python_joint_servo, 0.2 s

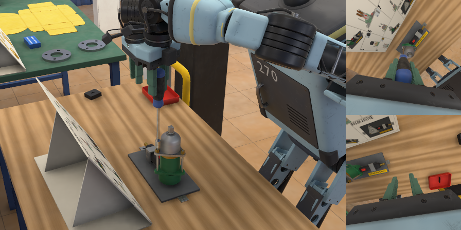R joints 134 56 -109 116 102 -85 57, 435 -269 210, 0 0 -100, 0 -100 0, 31. L joints 138 9 -101 80 117 -88 2, 488 -1 312, 1 0 -100, -92 -39 -1, 29. Torso joints 451. Base. Camera 925 925 849, -39 -76 -51, -89 45 2
right.servo_j([2.343, 0.980, -1.903, 2.029, 1.772, -1.478, 1.003])
right.gripper.move(0.031)
left.servo_j([2.413, 0.159, -1.762, 1.404, 2.040, -1.541, 0.029])
left.gripper.move(0.029)
torso.move(0.451)
base.move(0.000, 0.000, 0.000)

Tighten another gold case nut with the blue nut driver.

right.servo_j([2.342, 0.981, -1.903, 2.030, 1.771, -1.477, 1.003])
left.servo_j([2.464, 0.145, -1.837, 1.400, 2.103, -1.497, 0.515])
left.gripper.move(0.000)
